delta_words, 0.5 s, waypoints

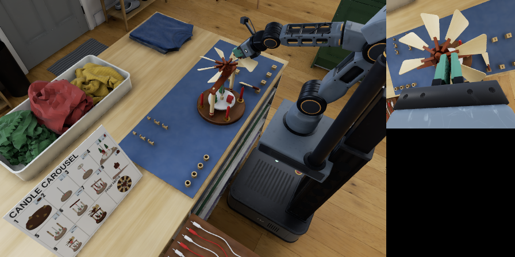R 192 734 941, -54 73 43, 64 2 77, 7. Base. Camera 1083, 0 81 59, 100 0 0

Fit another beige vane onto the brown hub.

R left 8 down 9 near 14 tipaway 1 ccw 7 tipleft 1 close 7 B500500500
